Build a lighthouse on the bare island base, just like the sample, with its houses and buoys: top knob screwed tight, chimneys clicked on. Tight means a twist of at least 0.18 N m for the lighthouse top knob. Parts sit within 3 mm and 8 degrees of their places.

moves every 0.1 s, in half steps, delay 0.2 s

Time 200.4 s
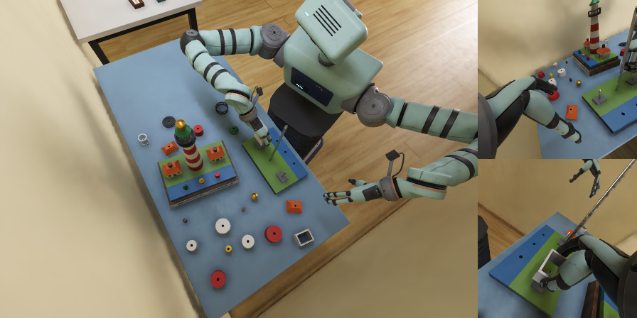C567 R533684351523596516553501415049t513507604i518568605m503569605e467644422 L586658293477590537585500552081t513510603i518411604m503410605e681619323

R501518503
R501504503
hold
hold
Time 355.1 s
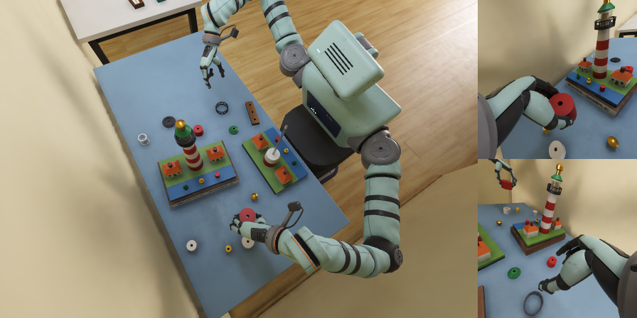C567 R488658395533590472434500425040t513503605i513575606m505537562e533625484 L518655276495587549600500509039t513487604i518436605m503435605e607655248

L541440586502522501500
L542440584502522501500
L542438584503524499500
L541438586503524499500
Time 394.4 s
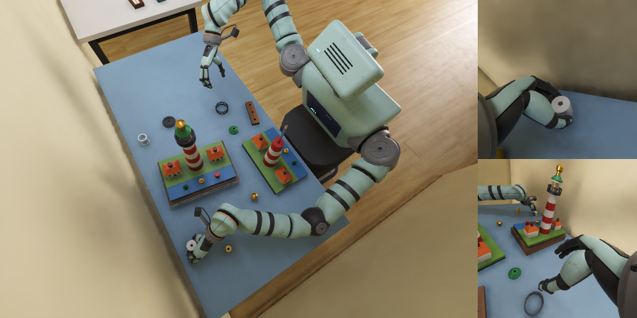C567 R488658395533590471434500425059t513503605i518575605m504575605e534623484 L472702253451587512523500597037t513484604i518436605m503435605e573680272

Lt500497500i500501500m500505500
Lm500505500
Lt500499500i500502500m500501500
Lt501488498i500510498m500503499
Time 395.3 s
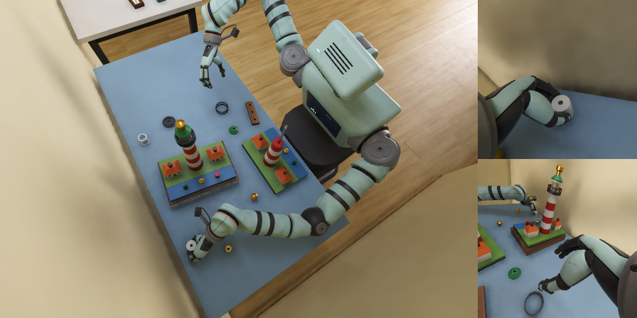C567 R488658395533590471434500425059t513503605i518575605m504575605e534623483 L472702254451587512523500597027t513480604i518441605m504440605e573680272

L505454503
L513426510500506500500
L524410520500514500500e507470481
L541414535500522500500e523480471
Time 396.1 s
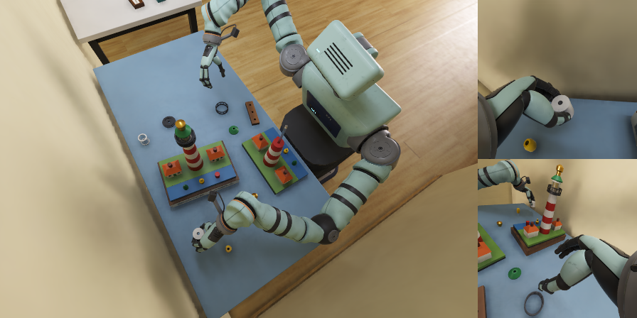C567 R488658395533590471434500425059t513503605i518575605m504575605e534623483 L482678263454587520542501591027t513480604i518441605m503440606e577674266

L565440560503540499500
L565440560501538498500
L565440560501538498500
L564440561502538496500
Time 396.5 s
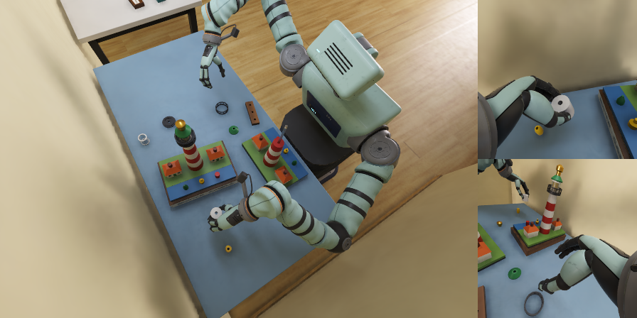C567 R488658395533590471434500425059t513503605i518575605m504575605e534623483 L496666277462587532566501575026t513480604i518441605m503441606e584673260

L564438561504540497500
L565438560503540499500
L565440560501538498500
L564440561501538498500e499466497
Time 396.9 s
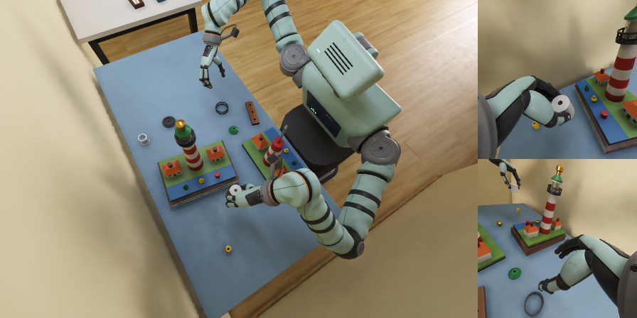C567 R488658395533590471434500425059t513503605i518575605m504575605e534623483 L509653291473587542584500554026t513480604i518441605m503441606e589666256

L564438561503540499500
L564438561503540499500
L564440561501538498500
L564440561501538498500e487460509
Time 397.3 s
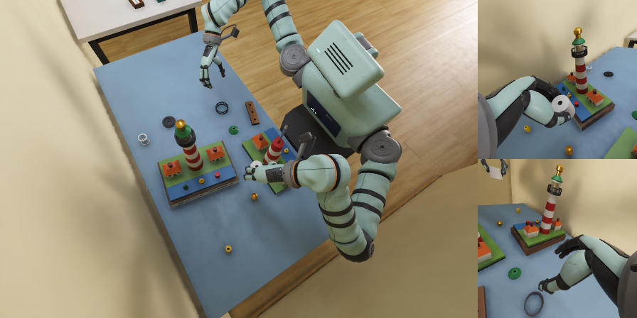C567 R488658395533590471434500425059t513503605i518575605m504575605e534623483 L523640305486587548596500527026t513479604i519441605m503441605e590657255

L563440563501538498500e481464513
L558452561501536498500
L550468557503532499500
L535490543503520499500
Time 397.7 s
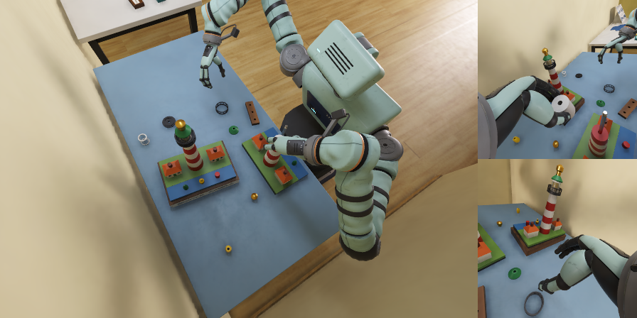C567 R488658395533590471434500425059t513503605i518575605m504575605e534623483 L537628318500587549600500500026t513479604i519441605m503442605e588647256

L518510528
L508512515503504499500
hold
hold
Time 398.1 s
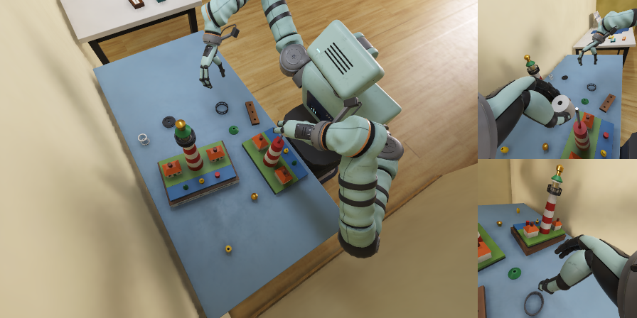C567 R488658395533590471434500425059t513503605i518575605m504575605e534623483 L543628327507587549599499488026t513479604i519441605m503442605e586644257

L503496499500500500500
hold
hold
hold
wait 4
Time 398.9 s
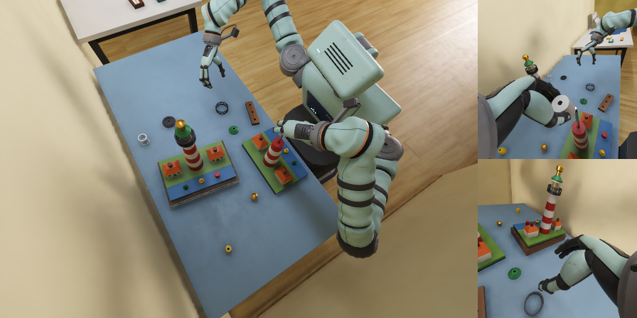C567 R488658395533590471434500425059t513503605i518575605m504575605e534623483 L543628327507587549599499487026t513479604i519441605m503442605e586645257

L504498506495500502500
L505498513489500504500
L506498516487500505500
L505498518487500505500
L505498518487500505500e484484515
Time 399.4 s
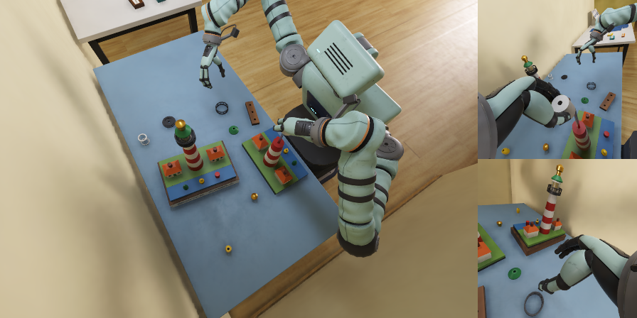C567 R488658395533590471434500425059t513503605i518575605m504575605e534623483 L543629329505590543599500487026t513479604i519441605m503442605e585642259

L506498516487500505500
L507500514489500504500
L506500510492500503500
L505502504
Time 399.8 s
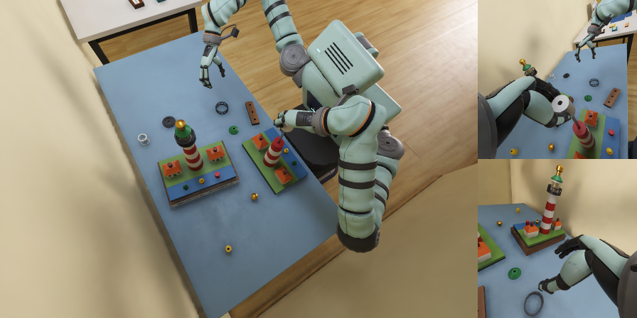C567 R488658395533590471434500425059t513503605i518575605m504575605e534623483 L543629332503594535599502487026t513479604i519441605m503442605e583638261

L502504501499500502500
L503506499t504473490i498520493m501510495
L503508499
L503506499
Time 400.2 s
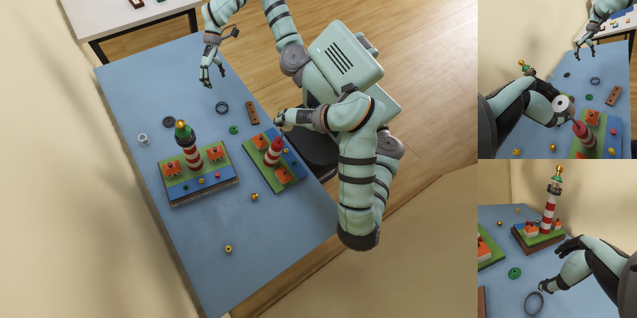C567 R488658395533590471434500425059t513503605i518575605m504575605e534623483 L543631333502595533599503487026t513479604i518441605m503442605e582638261

hold
hold
hold
L504504500
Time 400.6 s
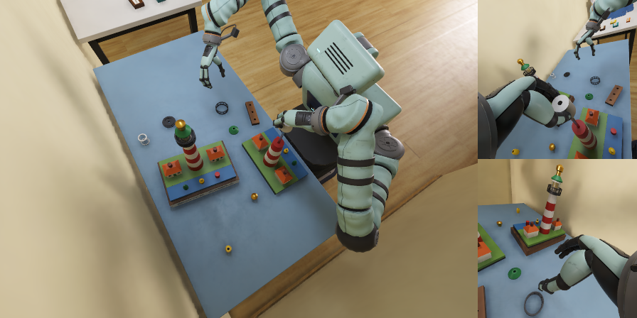C567 R488658395533590471434500425059t513503605i518575605m504575605e534623483 L543632333502594533599503487026t514480604i517441605m503442605e582638261

L504512500
L503514499
L502516501t501473490i499520494m501509497
Lm501508498
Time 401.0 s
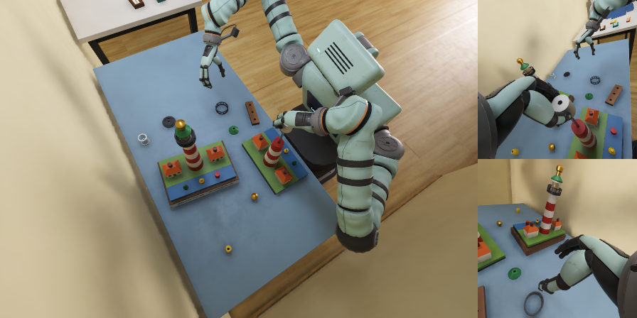C567 R488657395533590471434500425059t513503605i518575605m504575605e534623483 L543633333501594533599503487026t515480604i517441605m503442604e583639260

hold
hold
hold
hold
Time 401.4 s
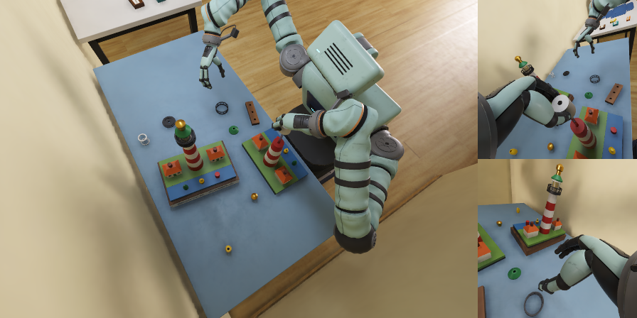C567 R488658394533590471434500425059t513503605i518575605m504575605e533624483 L543635333502594533599503487026t514480604i516441605m503442605e583641260

hold
L503500499500508500500
L503502499500514500500
L502504501500518500500e484532506
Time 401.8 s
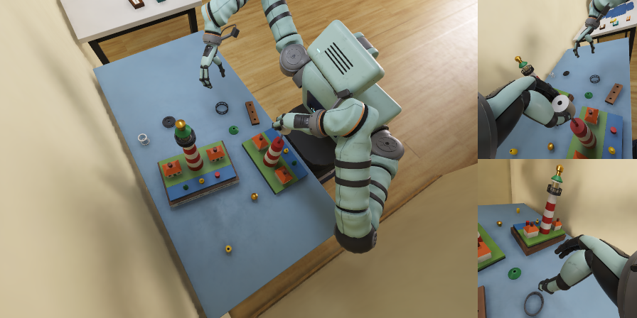C567 R488658395533590471434500425059t513503605i518575605m504575605e534623483 L543635333503595532599503485026t513479604i516440605m503442605e582642260

L502506501500520500500
L502514501500520500500t504473490
L503520499500516500500
L503532499500512500500
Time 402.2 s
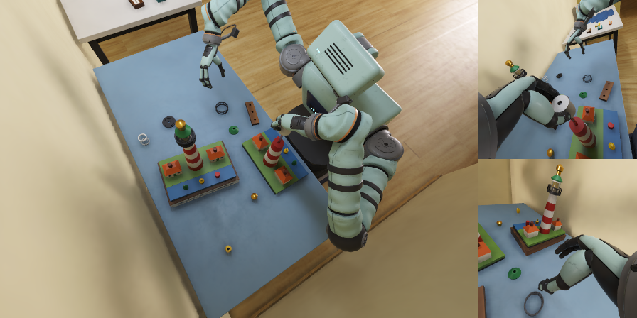C567 R488658395533590471434500425059t513503605i518575605m504575605e534623483 L543637333507595532596503472026t513479604i516440605m503442605e580646261

L502544501500508500500e496556503
L504548502500506500500e496560505
L504546500500504500500
L502542501
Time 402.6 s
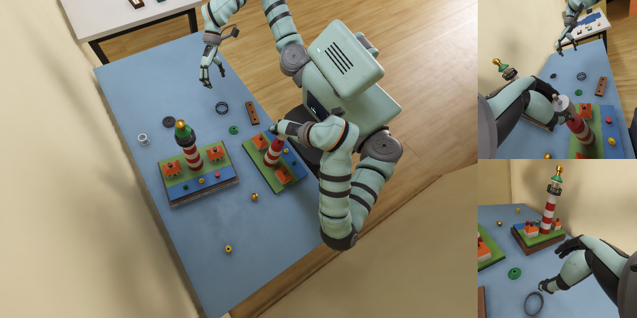C567 R488658395533590471434500425059t513503605i518575605m504575605e534623483 L543647333509595531593503464026t514479604i516440606m503442605e579658262

L504534502
L504526500
L504518500
L504508502
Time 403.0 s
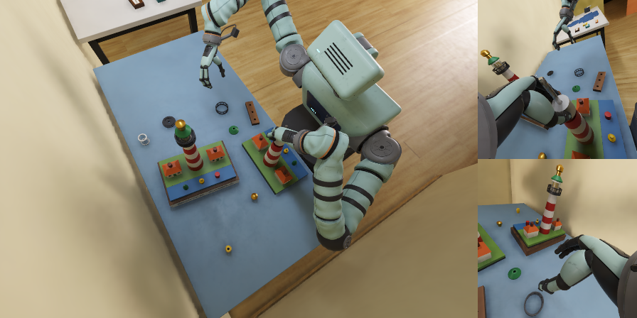C567 R488658395533590471434500425059t513503605i518575605m504575605e534623483 L543655333510595531593503463026t515479604i516440606m503442605e580665261

hold
hold
Lt501486497i501511498m500505499
L503498499t500501500i500501500m500501500
Li500499500m500499500
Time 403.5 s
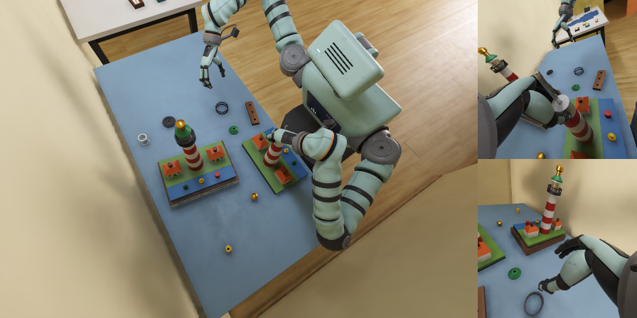C567 R488658395533590471434500425059t513503605i518575605m504575605e534623483 L543656333509595531593503463026t514479604i516440606m503442605e581667261

Lt500501500i499498500m500498500
Lt500501500i499498500m500497500
Lt500502500i499498500m500497500
Lt499509499i500493499m500491500
L503494499t499510500i501492500m501490501
L498486486
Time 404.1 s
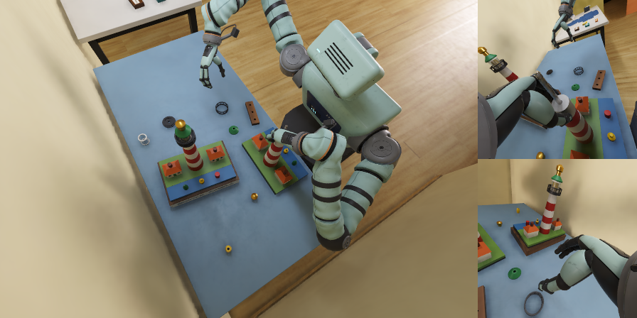C567 R488658395533590471434500425059t513503605i518575605m504575605e534623483 L543657333510595531593502463033t514483605i516437606m502438605e581667261

L492478470t499501500i501499500m501499500e507500494
L493476450500496500500t499501500i501499500m500499500e517500488
L500476436503492499500t499502500i501498500m500498500e535500477
L519488418503482499500t500502500e564506464
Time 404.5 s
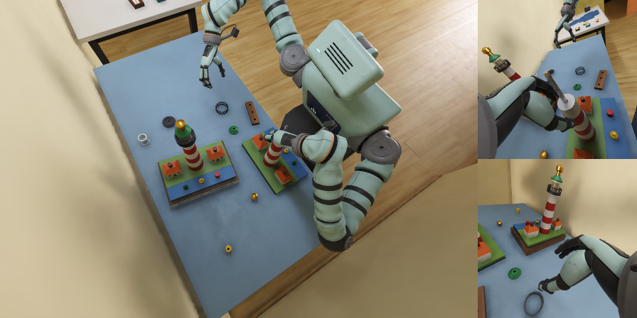C567 R488658395533590471434500425059t513503605i518575605m504575605e534623483 L542654330510595531593502463049t513491604i517430606m503430605e582666260

L537502407504474497500t500502500i500498500m500498500e589514456
L546508402504470497500e601520460
L548508403504470497500t500502500i500498500m500498500e603520469
L548508403504470497500e602522477
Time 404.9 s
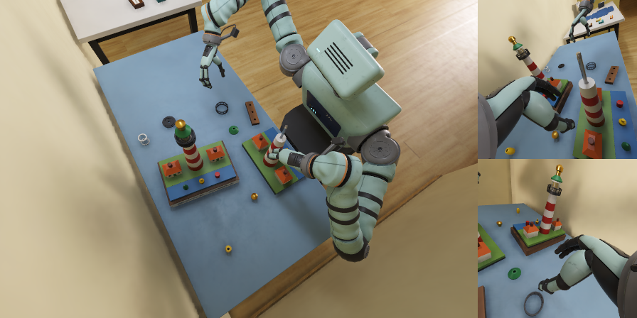C567 R488658395533590471434500425059t513503605i518575605m504575605e534623483 L545652313507594535597502475052t513493604i518428606m503428605e595667253

L546510402504470497500t500502500i500498500m500498500e597522486
L546510402504470497500t500502500e591522495
L545508404504470497500t500502500i500498500m500498500e581522501
L542508411504472497500e566520505
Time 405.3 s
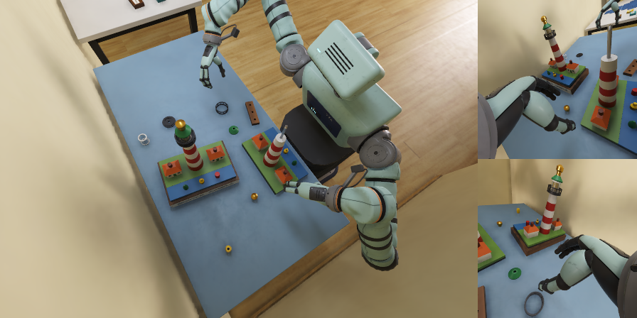C567 R488658395533590471434500425059t513503605i518575605m504575605e534623483 L556655291499592539600502498056t513495604i518426606m503426605e618672248

L537508422504476497500e552518507
L527506442503482499500t500501500e535514506
L520504463501486498500e521508503
L511500481
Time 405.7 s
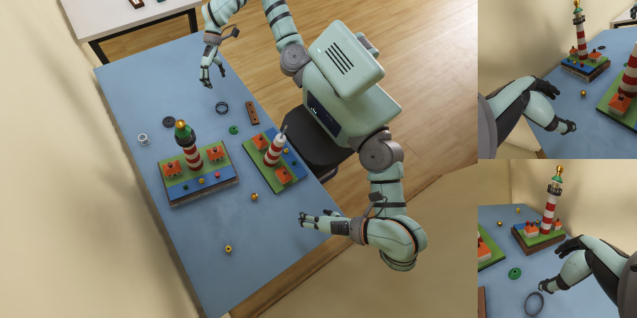C567 R488657395533590471434500425059t513503605i518575605m504575605e534623483 L564657272491590542598501519059t513496604i518425606m503425605e634677249

hold
hold
hold
L502498501
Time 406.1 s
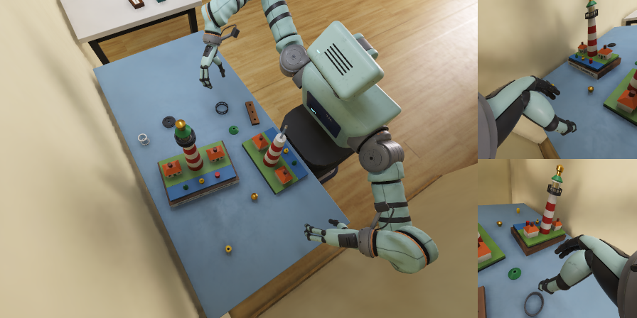C567 R488657395533590471434500425059t513503605i518575605m504575605e534624483 L567657267489590542597500525060t513497604i518424606m503425605e637678250

hold
L501498503
L501498503
hold
L502498501
hold
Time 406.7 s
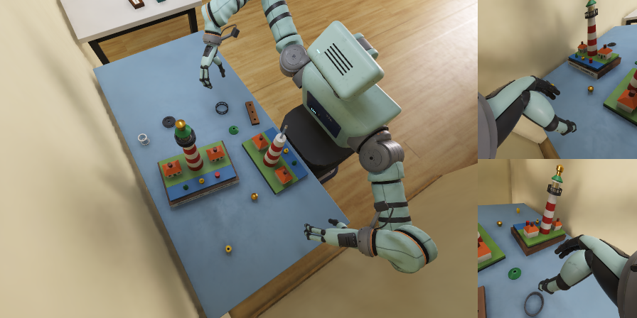C567 R488658395533590471434500425059t513503605i518575605m504575605e534624483 L567658267489590542597500525060t513497604i518424606m503425605e637678250

L502496501
R503484504e498484499 L504484502e539460501
R505466504499500502500e502464501 L505466504499500502500e579408506
R509450504e498454504 L509450504e582384514
R509444504499500502500e492454503 L507444503e567378517
R503446504e488456501 L502446501499500502500e550388517
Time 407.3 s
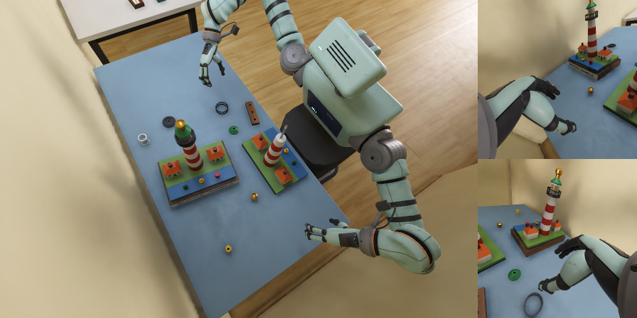C567 R488654395532590471434500425059t513503605i518575605m504575605e535620484 L567654267489590542597500525060t513497604i518424606m503425605e646667250

R497456501e487460500 L498456499e535406514
R498462499e488464501 L499462497e529418514
R500464500500500500500e488468501 L501466498e523424513
R500464500e487470500 L501466498e520422514
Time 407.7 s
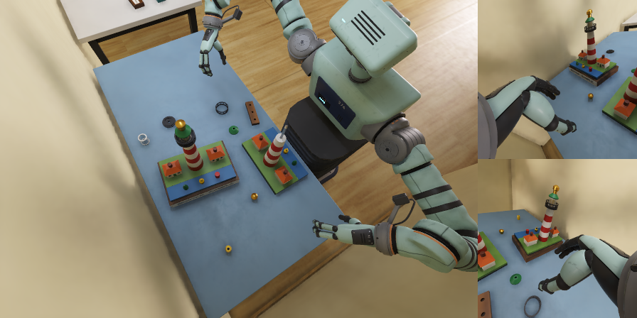C567 R489642395532590471434499425059t513503605i518575605m504575605e534609485 L567642268489590541597501525060t513497604i518424606m503425605e658642254

R500470500500500500500e487474500 L500470500500498500500e518420513
R498482499e485480499 L500482500501498498500e515432511
R498496499501500498500 L501496498e508464506
Le499488502
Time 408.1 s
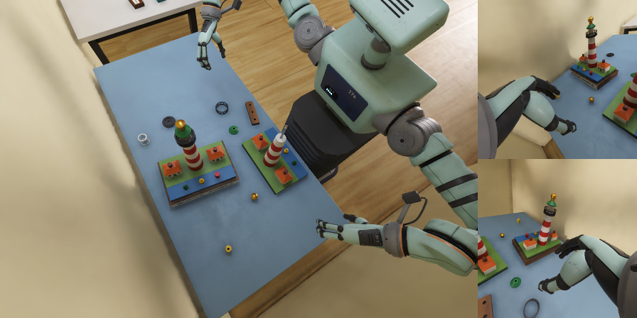C567 R489635395533590471434499424059t513503605i518575605m504575605e532602485 L567635267489590541597501525060t513497604i518424606m503425605e663625257

L500498500
hold
hold
B500500503
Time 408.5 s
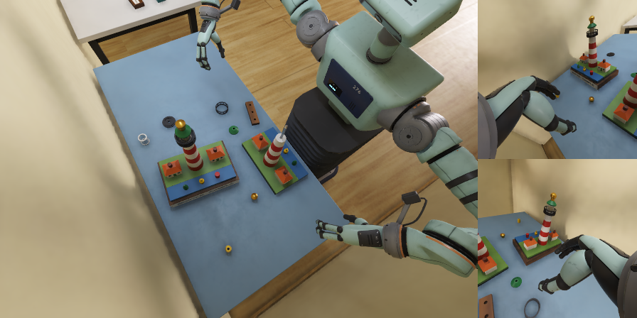C567 R488635394534590472434501424059t513503605i518575605m504575605e531601485 L566636267489590542597500525060t513497604i518424606m503425605e664620258

B498499516
B496497533
B495495545
B495495547
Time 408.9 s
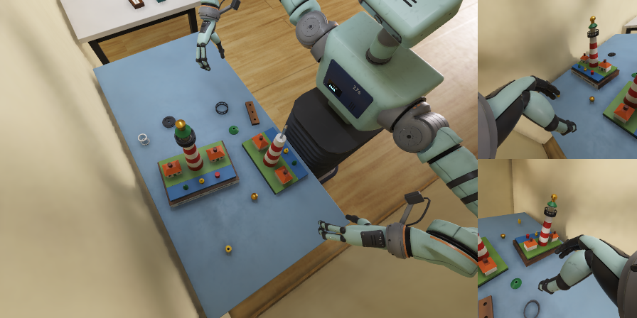C567 R488635392534590472436500423059t513503605i518575605m504575605e529601483 L569635266488590541596500527060t513497604i518424606m503425605e667620259

B496496538
B498498521
hold
L500498500
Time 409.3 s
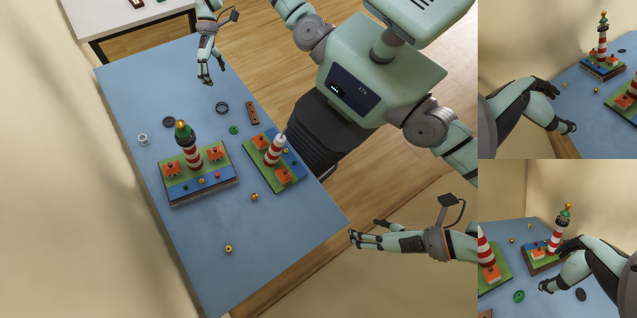C567 R490635376537590477447500415059t513503605i518575605m504575605e518601472 L588635263483590539591500540060t513497604i518424606m503425605e685620269

hold
hold
hold
hold
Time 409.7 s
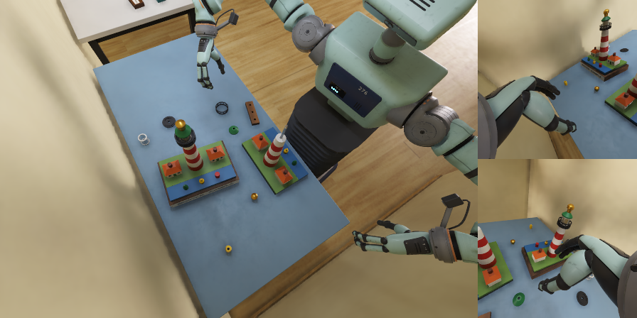C567 R490635375538590477448500415059t513503605i518575605m504575605e518601472 L588635262483590539591500541060t513497604i518424606m503425605e685620269

hold
R486512503502496504500t500499500i500501500m500501500 L512510504
R469530503503490507500t500498500i500502500m500502500 L524524504
R452546503505484511500m500502500 L529530503
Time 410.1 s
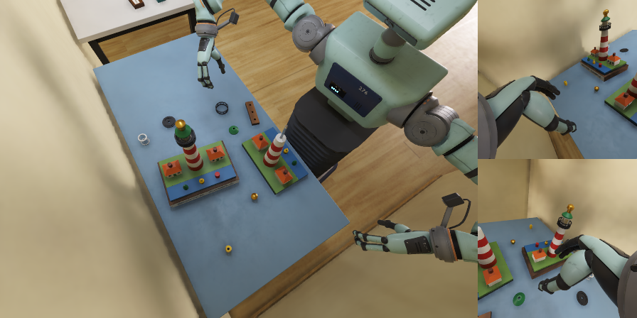C567 R490635376537590477447500415059t513503605i518575605m504575605e518601472 L588635262483590539591500541060t513497604i518424606m503425605e685620269

R439558504507482515500t500497500i500503500m500503500 L528530505
R433564505507480515500 L528530505
R431566505507478517500t500497500i500503500m500503500 L531530504
R431566505507478517500 L531530504
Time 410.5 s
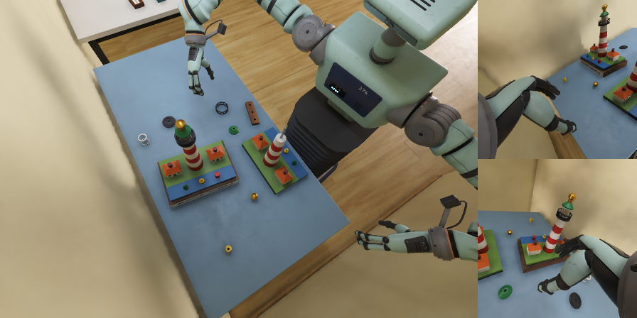C567 R479645376533593484457500410063t513501605i518578606m504577605e511609468 L593642263482590539591500541060t513497604i518424606m503425605e690629271

R431566505505480518500t500498500i500502500m500502500 L528530505
R431568505505480518500m500502500 L527528504500502500500
R431568505505480518500t500498500i500502500m500503500 L524522504
R432566504504480519500t500498500m500502500 L513512502
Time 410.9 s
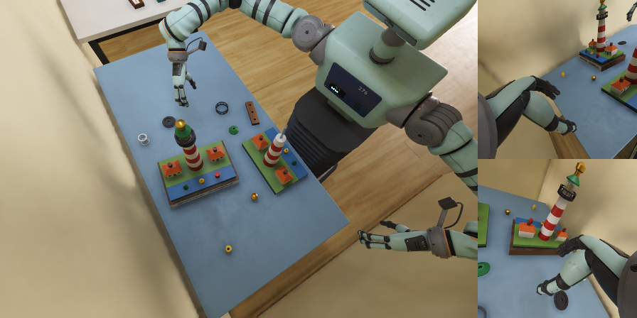C567 R463661377524597493473500404070t512498605i518581606m504580605e503622460 L599649263482590539591500541060t513497604i518424606m503425605e694638275

R431566505504478519500t500497500i500502500m500502500
R431566505504478519500
R433566505501480520500i500502500m500502500
R443564505500484517500
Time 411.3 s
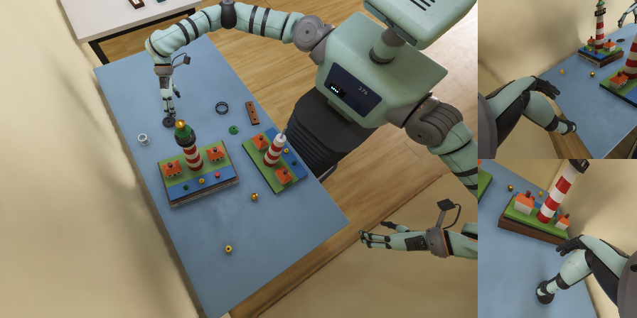C567 R445678378511599499491500400076t512495605i518583605m504583605e497637445 L602653264482590539592500540060t513497604i518424606m503425605e696642277

R461560504501488513500
R479546502502494508500 L503496502
R492532502501498506500
R499514502
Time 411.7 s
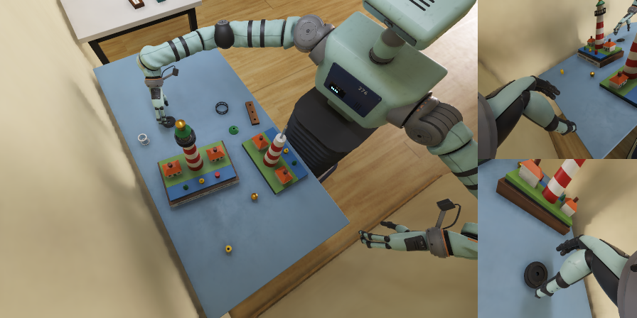C567 R434691379502600499502499400078t512494605i518585605m504585605e495643435 L602653264483590539592500540060t513497604i518424606m503425605e696642277

R502502501
hold
hold
hold
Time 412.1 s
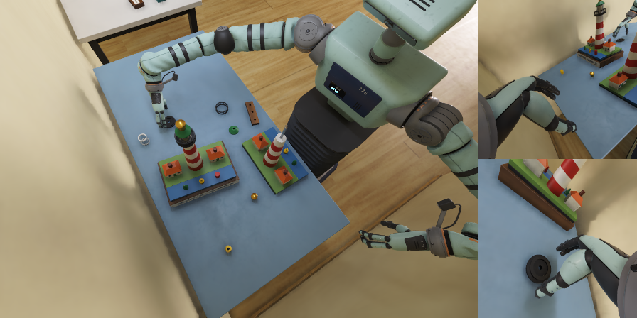C567 R433696379500600500503500400078t512494605i518585605m504585605e495646433 L602653264482590539592500540060t513497604i518424606m503425605e696642277

R506516502t500502500i500499500
R510534500t500506501i499496501m500498500
R510536500t500503500i500496500m500496500
R509528501t500502500i500499500m500499500
R506518502t500499499i500501499m500498500
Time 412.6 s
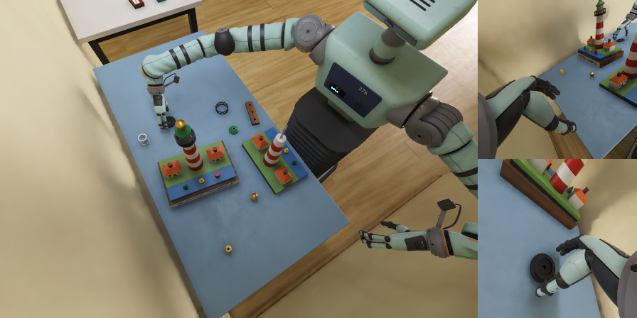C567 R434701379500600500503500400073t513498605i518583606m504584605e496649432 L602653264482590539592500540060t513497604i518424606m503425605e696642277

R504506501t500505500i500496500m500494500
Rt500510500i500489500m500489500
Rt500502500i500499500m500499500
Rt500506500i500498500m500498500
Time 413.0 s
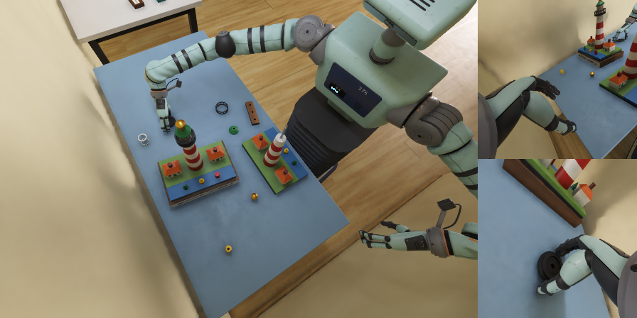C567 R435705379500600500503500400069t513499605i518581606m503581605e496650432 L602653264482590539592500540060t513497604i518424606m503425605e696642277

Rt500509500i500497500m500497500
hold
Ri500496500
Rt501507500i500496500m500496500
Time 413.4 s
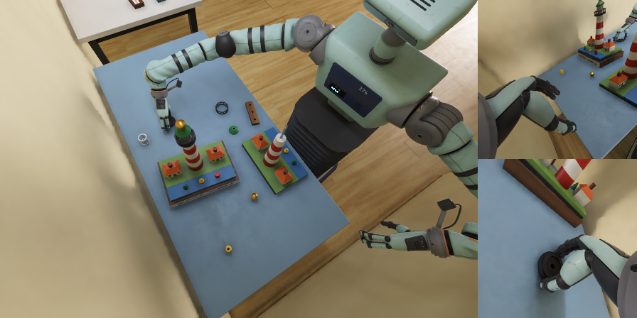C567 R435705379500600500503500400055t513507605i518574606m504575605e496650432 L603653264482590539592500540060t513497604i518424606m503425605e696642277

Ri500496500
hold
R502496501t500507500i500496500
R502478501m500497500
R503452499t500507499e495474511
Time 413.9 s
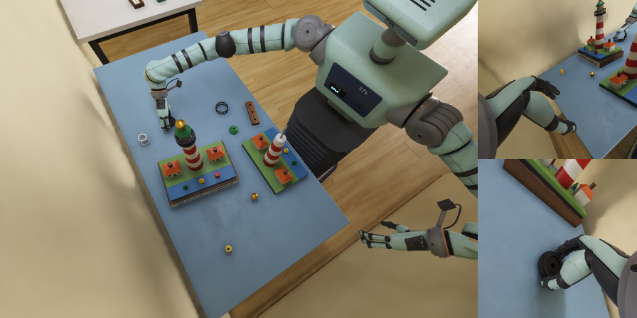C567 R435705379500600500503500400051t513509605i518572606m504573605e496650432 L602653264482590539592500540060t513497604i518424606m503425605e696642277

R516424494e495460528
R535408488500498500500
R558414477500496500500
R575428465498494499500
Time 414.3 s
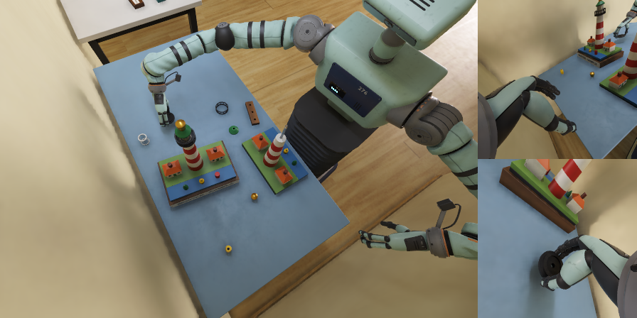C567 R437693378499600500503500400050t513509605i518572606m503573605e496645437 L602653264483590539592500540060t513497604i518424606m503425605e696642277

R585436461499494497500
R589438459499494497500
R589440459498494499500
R589438459498494499500
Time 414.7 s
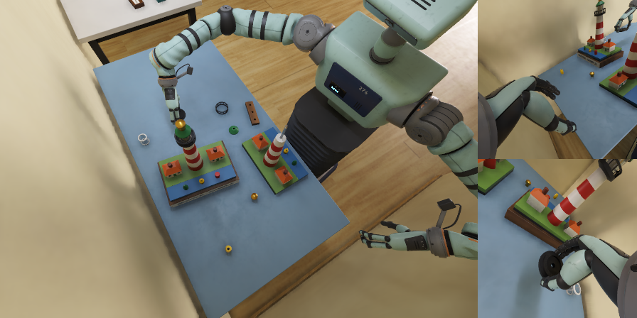C567 R456677369499600501508501400050t513509604i518572606m503573605e497635448 L602653264483590539592500540060t513497604i518424606m503425605e696642277

R589438459499494497500
R589440459499494497500
R587440458498494499500
R587438458498494499500
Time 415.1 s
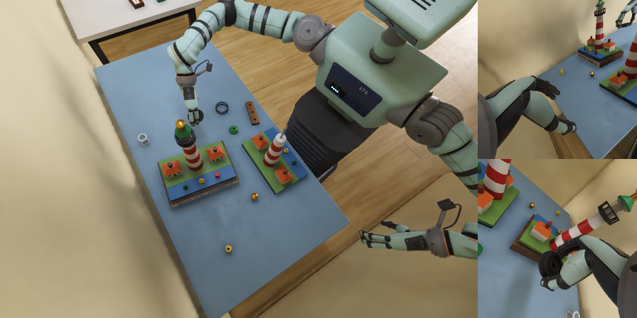C567 R475664360499600501512501401050t513509604i518572606m503573605e498628450 L602653264483590539592500540060t513497604i518424606m503425605e696642277

R589438459499494497500
R588440461499494497500
R588440461498494499500
R588440461498494499500
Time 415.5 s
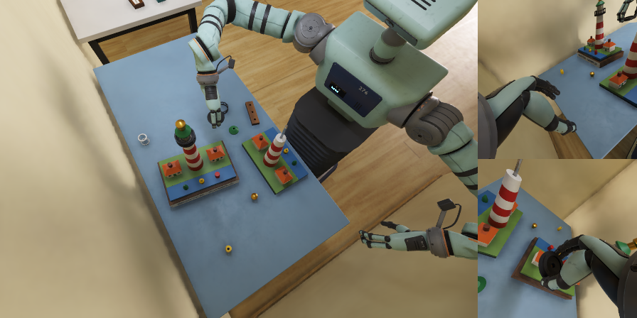C567 R492653352499600501515501401050t513509604i518572606m503573605e496624446 L602653264483590539592500540060t513497604i518424606m503425605e696642277

R587440458498494499500
R586440460498494499500
R588440461498494499500m500496500
R587442463498494499500
